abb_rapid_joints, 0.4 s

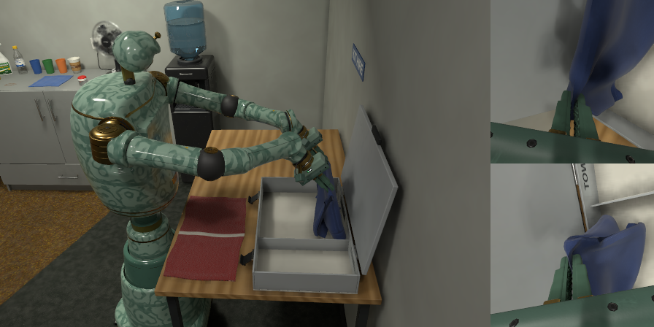R joints 89 15 -94 60 -146 67 -49, 714 -119 235, 66 -3 -75, -75 0 -66, 4. L joints 74 9 -66 59 55 -77 -19, 710 77 231, 66 -2 -75, -75 -1 -66, 7. Torso joints 389. Base. Camera 561 -1223 997, -10 85 -52, 100 9 -5
T_ROB_R: MoveAbsJ [88.5,15.1,-94.2,60.2,-146.2,67.2,-49.2], vmax, fine, tool0;
T_ROB_R: g_MoveTo 3.9;
T_ROB_L: MoveAbsJ [74.3,8.9,-66.0,58.6,54.7,-77.4,-19.5], vmax, fine, tool0;
T_ROB_L: g_MoveTo 6.6;
Set_torso [389.2];
Set_base [0.0,0.0,0.0];

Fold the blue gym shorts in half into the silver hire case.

T_ROB_R: MoveAbsJ [88.2,11.3,-92.9,51.3,-145.5,62.4,-51.4], vmax, fine, tool0;
T_ROB_R: g_MoveTo 5.7;
T_ROB_L: MoveAbsJ [76.6,5.5,-66.0,49.7,52.1,-70.3,-24.5], vmax, fine, tool0;
T_ROB_L: g_MoveTo 4.5;
Set_base [-0.1,-0.2,0.0];
